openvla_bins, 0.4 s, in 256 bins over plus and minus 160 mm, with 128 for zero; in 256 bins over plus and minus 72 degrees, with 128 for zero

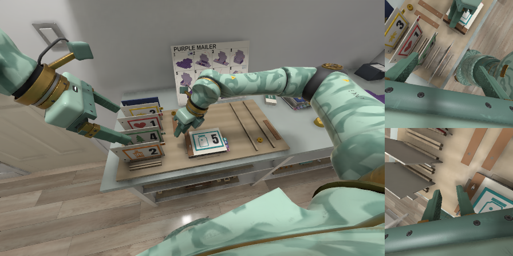R -45 15 495, -43 62 66, 62 -33 72, 29. L -183 -15 318, 40 37 84, 51 67 -54, 110. Base. Head -21 51. Camera 505, 0 -63 -78

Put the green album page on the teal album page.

111 122 130 150 78 127 67 128 128 128 128 128 128 255 128 128 128 128 128
